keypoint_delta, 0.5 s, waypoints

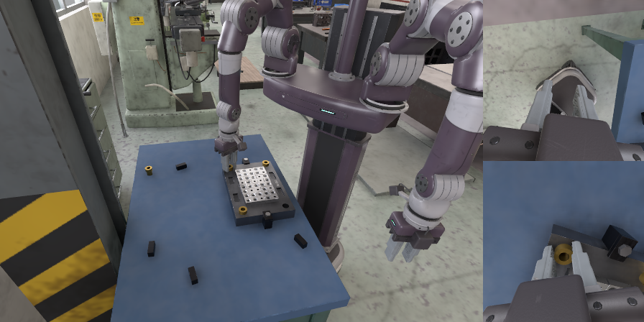R -35 599 818, 0 100 0, 74 0 67, 25. L 393 562 412, 0 100 0, -100 0 6, 31. Base. Camera 649, 1 58 82, 100 -2 0

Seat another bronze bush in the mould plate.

R500501500488500490511500510 L500500500 B500500500
